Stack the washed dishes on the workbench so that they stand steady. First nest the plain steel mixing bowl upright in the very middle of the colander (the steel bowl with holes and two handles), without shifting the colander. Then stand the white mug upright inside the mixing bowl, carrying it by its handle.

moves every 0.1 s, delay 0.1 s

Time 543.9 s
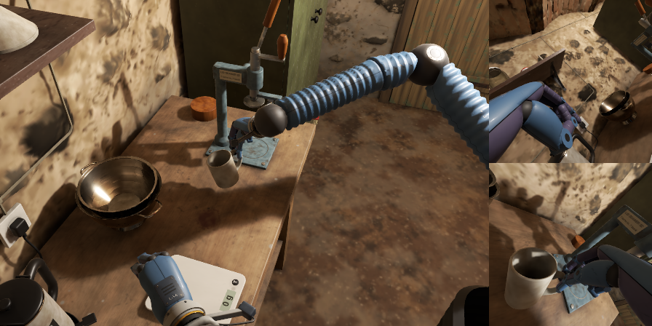C543 R501713488487599508458488590005t517532644i525550643m506554642r491535558e635647507 L462669354459571558541571442000t522453590i516458642m507466581r492469571e541734238

R491479496e490494490
R488475495500500502500
R483470493500499503500
R478467493500499504500
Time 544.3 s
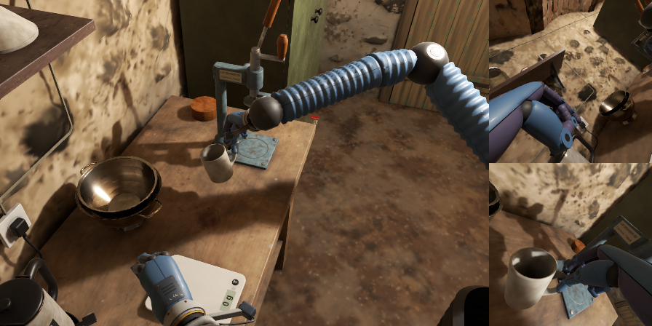C543 R496705487485599507458487590005t517532644i525550643m506554642r491535558e633644504 L462669354459571558541571442000t522453590i516458642m507466581r492469571e540734238

R474466491499499504500e478493480
R470467489499499504500
R466470487500499505500t503537493m499482490
R463476487500499505500
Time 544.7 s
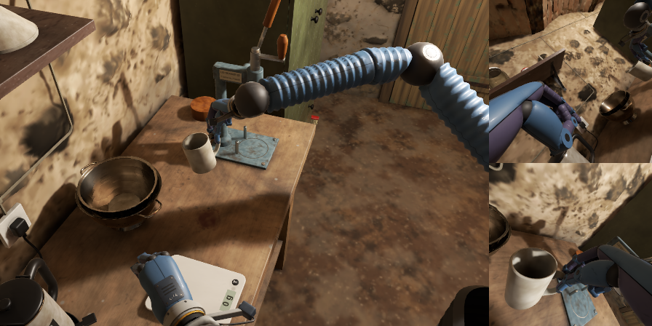C543 R485693483481598506457486589005t517532644i525550643m506554642r491535558e626641496 L462668354459571558541571442000t522453590i516458642m507466581r492469571e540734238

R461481487500499505500
R460485487500499505500e465507469
R459491487500499506500e464508467
R458494486500499506500
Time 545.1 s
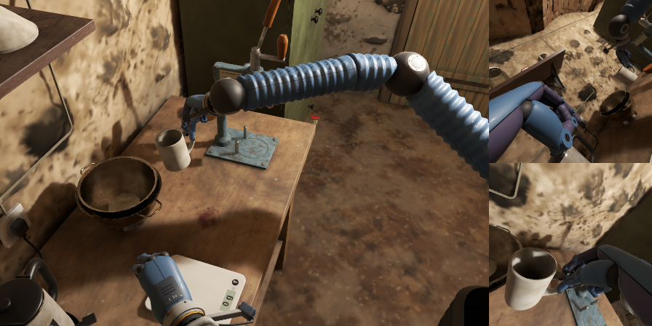C543 R468686478476597506457484589005t515532644i525550643m506554642r491535558e613642485 L462669354459571558541571442000t522453590i516458642m507466581r492469571e540734238

R459496486500499506500
R459499486499499506500
R459501486499498506500
R462505487500499505500e463524459
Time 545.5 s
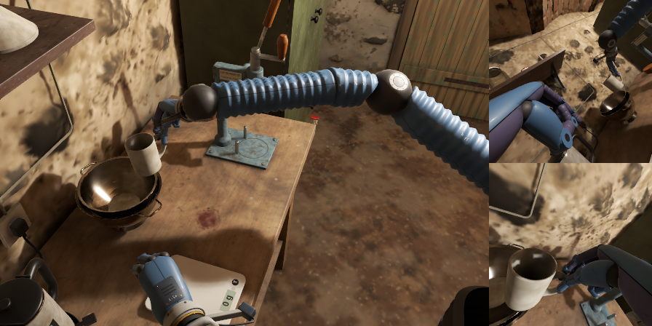C543 R447685471469595505456481588005t515532644i525550643m506554642r491535558e599647472 L462669354459571558541571442000t522453590i516458642m507466581r492469571e540734238

R467511489500499504500e467525461 L502497501
R474517491500499504500e473526468
R482522495e479527478
R488526497500500503500e483525484
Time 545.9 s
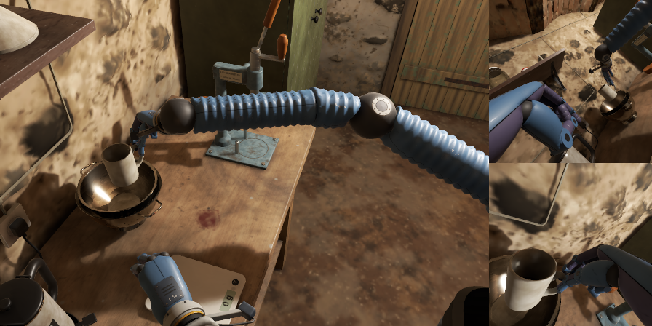C543 R432692466465593505456479587005t515532644i525550643m506554642r491535558e588655458 L462669354459571558541571442000t522453590i516458642m507466581r492469571e540734239

R492521498e487520487 Le501499501
R497523498
R498512499t506537493
R501511500
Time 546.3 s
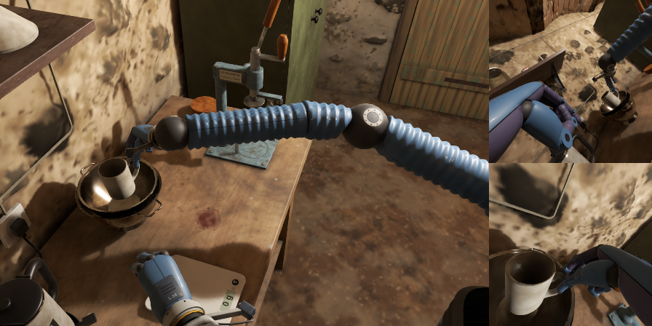C543 R428701465463593505456478587005t514532644i525549643m506555642r491535558e584662456 L462668354459570558540571442000t522453590i516458642m507466581r492469571e540733238

R501507500
R501500501
hold
hold
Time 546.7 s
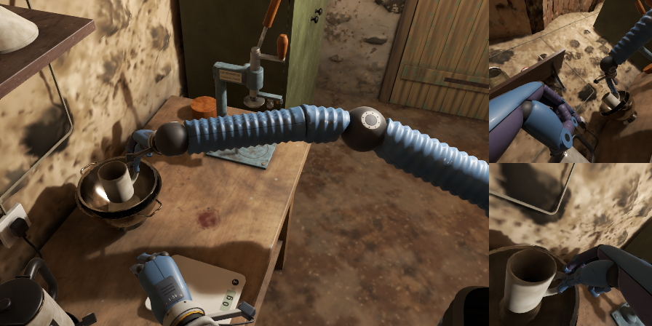C543 R428705465463593505456478587005t515532645i525550643m506555642r491535558e583664456 L462669354459571558541571442000t522453590i516458642m507466581r492469571e540734238

R503497500
Rt507537493
R502499501
R502501501
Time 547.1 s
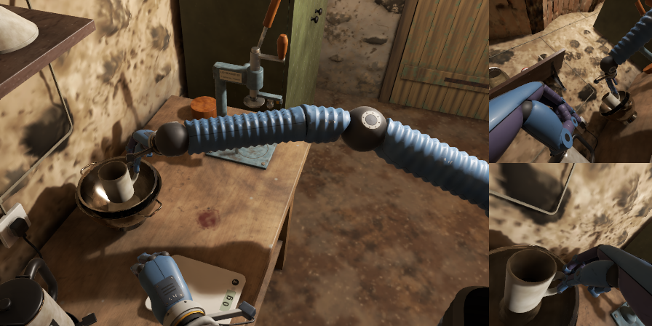C543 R428705465463593505456478587005t515532645i525550643m506555642r491535558e583664456 L462668354459571558541571442000t522453590i516458642m507466581r492469571e540734238

R501505501
R501509501
R501512501499500501500
R502512501
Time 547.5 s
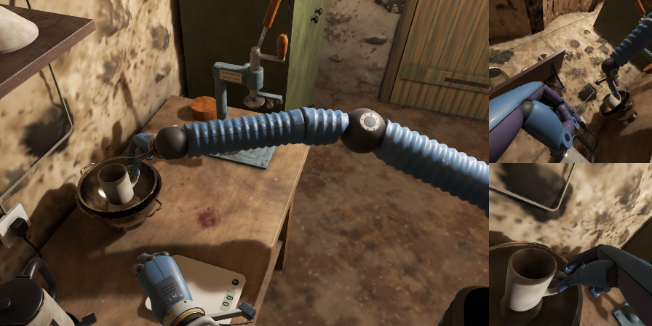C543 R427708465463593505456478587005t516532645i525550643m506554642r491535558e583666456 L462668354459571558541571442000t522453590i516458642m507466581r492469571e540734238

R502511501
R502509501
R502507500e494508492
R502504500e496506492
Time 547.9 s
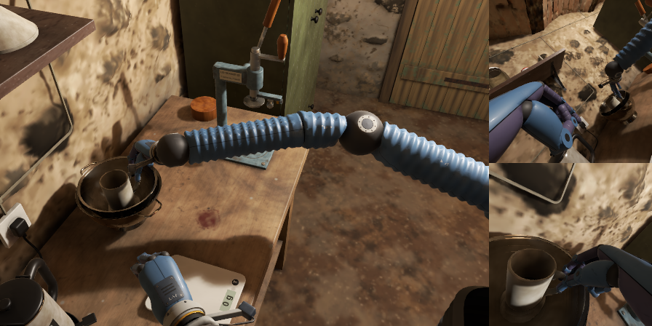C543 R427715466463593505456478587005t516532645i525550643m506554642r491535558e583668457 L462668354459571558541571442000t522453590i516458642m507466581r492469571e540734238

R502501500e495508493
R503500501e495510495 Le500503503
R503499501
R503499501
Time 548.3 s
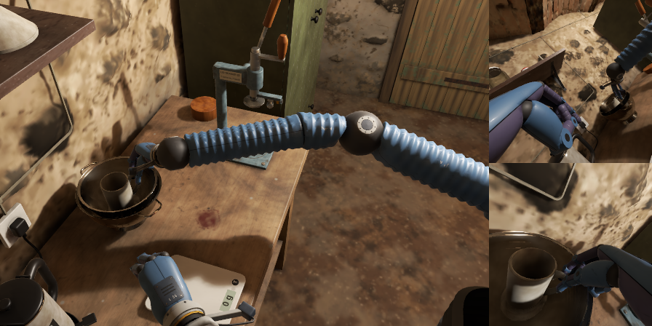C543 R427717465463593505456478587005t516532645i525550643m506554642r491535558e583668457 L462668354459571558541571442000t522453590i516458642m507466581r492469571e540734239

hold
hold
hold
hold
R501498500501500500500t506528495i493480489m500486493
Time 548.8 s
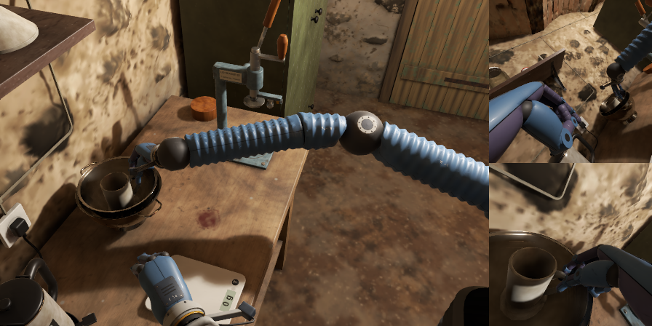C543 R427717465463593505456478587005t516532645i525550643m506554642r491535558e583668458 L462669354459571558541571442000t522453590i516458642m507466581r492469571e540734239

R500499499501500499500t502509499i497493497m500495498
R501498499501500499500t500499500i501500500m500501500
hold
Ri501500500m500502501
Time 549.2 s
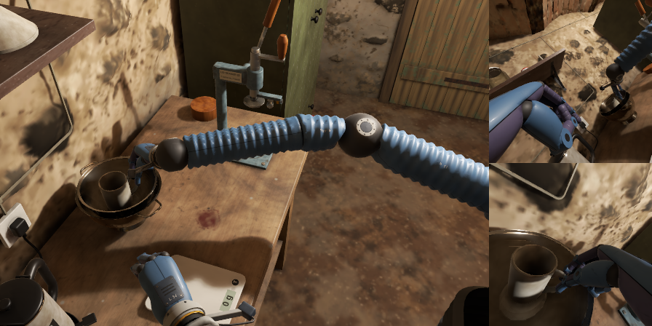C543 R427717465464593506456477587009t516529645i524552644m506554642r491535558e582669456 L462669354459571558541571442000t522453590i516458642m507466581r492469571e540734239

Rt499501500i501500499m500501500
Rt500499501i501502499m500504500
Rt500493500i500507498m500508499r500498504
Rt500486500i501513498m500512500r500497507
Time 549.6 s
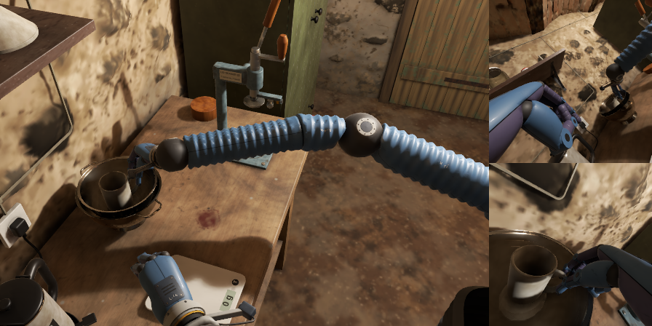C543 R427717465464593506456477587011t515529645i526553643m506556642r491535558e582669456 L462668354459571558541571442000t522453590i516458642m507466581r492469571e540734239

Rt499487499i498512499m500512500r500496508
Rt499494499i498506500m499510501r500499507
R502499502t500500499m499507500r500499505
Rt500503500m499504501
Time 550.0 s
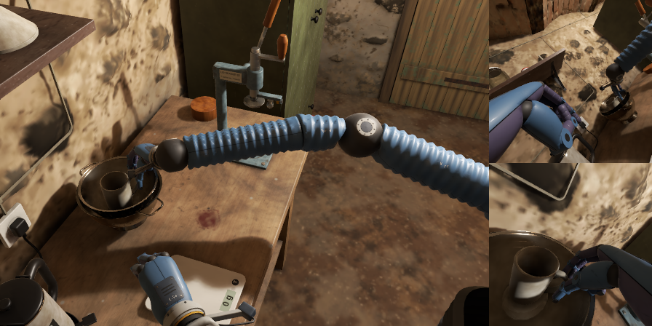C543 R427717465464593506456477587037t515515645i524566642m506569641r491532568e582669456 L462668354459571558541571442000t522453590i516458642m507466581r492469571e540734239

Rt500502500r500500502
Ri500499500m500501501
Rt500499500i500501501m500503501
R502498501503500501500t500503500i500499500m500499500
R501498500508500502500t500499500i500501500m500496500
